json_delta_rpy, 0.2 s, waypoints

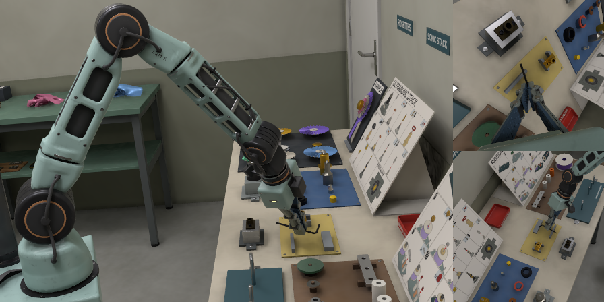R 565 82 50, 36 31 -88, 61 63 48, 3. Base. Camera 131 -1048 646, 23 92 -31, 96 -27 -10

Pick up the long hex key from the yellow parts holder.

{"arm": {"position": {"x": -13.3, "y": 11.8, "z": 25.4}, "rotation": {"roll": -10.3, "pitch": -0.3, "yaw": 0.3}, "grip": 0.00}}
